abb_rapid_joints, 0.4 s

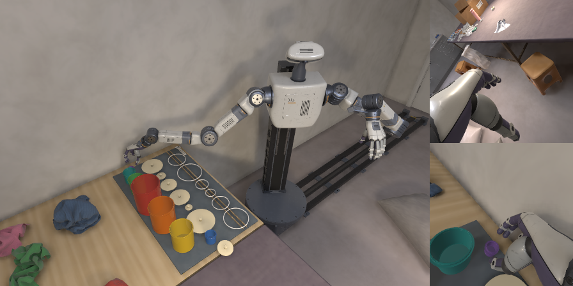R joints 17 47 88 50 -17 -51 30, 159 -950 77, 27 -22 -94, -41 -91 9, 48, tips 15 15 124, 24 78 126, 6 79 125, -10 40 66, -22 39 60. L joints 55 53 -23 135 64 -113 53, 440 251 342, 0 0 -100, -100 0 0, 96, tips 15 12 123, 21 -106 124, 4 -106 125, -13 -107 122, -28 -104 102. Torso joints 680. Base. Camera 1499 -494 1253, -78 2 -62, 4 100 -2
T_ROB_R: MoveAbsJ [16.7,47.3,87.8,49.8,-17.0,-51.3,30.4], vmax, fine, tool0;
T_ROB_R: g_MoveTo 48.1;
T_ROB_R: Set_thumb [15.1,15.4,124.3];
T_ROB_R: Set_index [23.6,78.4,125.6];
T_ROB_R: Set_middle [6.3,78.6,125.0];
T_ROB_R: Set_ring [-10.1,39.8,66.1];
T_ROB_R: Set_little [-21.6,39.0,60.0];
T_ROB_L: MoveAbsJ [55.2,53.3,-23.2,135.2,63.6,-113.2,53.1], vmax, fine, tool0;
T_ROB_L: g_MoveTo 96.0;
T_ROB_L: Set_thumb [15.0,12.0,123.1];
T_ROB_L: Set_index [21.1,-105.7,124.2];
T_ROB_L: Set_middle [4.0,-106.2,125.3];
T_ROB_L: Set_ring [-12.6,-106.9,121.5];
T_ROB_L: Set_little [-28.2,-104.4,102.2];
Set_torso [680.5];
Set_base [0.0,0.0,0.0];

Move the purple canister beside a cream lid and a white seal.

T_ROB_R: MoveAbsJ [16.2,48.2,88.3,44.8,-18.4,-47.7,33.0], vmax, fine, tool0;
T_ROB_R: g_MoveTo 48.5;
T_ROB_R: Set_thumb [15.1,14.7,123.9];
T_ROB_R: Set_index [23.5,78.5,125.6];
T_ROB_R: Set_middle [6.3,78.7,125.5];
T_ROB_R: Set_ring [-10.3,39.9,65.8];
T_ROB_R: Set_little [-21.1,38.4,59.6];
